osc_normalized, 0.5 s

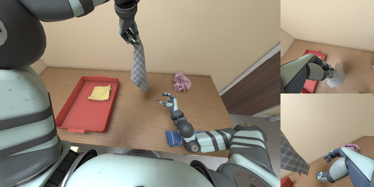R 430 -96 169, 54 81 -24, 84 -55 3, 40, tips 12 13 105, 20 65 106, 5 66 106, -8 34 55. L 520 51 436, -1 -51 -86, -53 -72 44, 0, tips 13 -35 105, 20 -40 105, 4 -41 106, -9 -36 47. Base. Head 5 55. Camera 127 6 638, 57 5 -82, 9 -100 0

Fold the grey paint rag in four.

[-0.033, 0.013, -0.014, 0.112, -0.017, -0.112, 0.00, 0.000, 0.000, 0.000, 0.000, 0.000, 0.000, 0.000, 0.000, 0.000, 0.000, 0.000, 0.000, 0.025, -0.003, 0.046, -0.041, 0.066, 0.169, 1.00, 0.000, 0.000, 0.000, 0.000, 0.000, 0.000, 0.000, 0.000, 0.000, 0.000, 0.000, 0.000, 0.000, 0.000, 0.000, 0.000, 0.000]
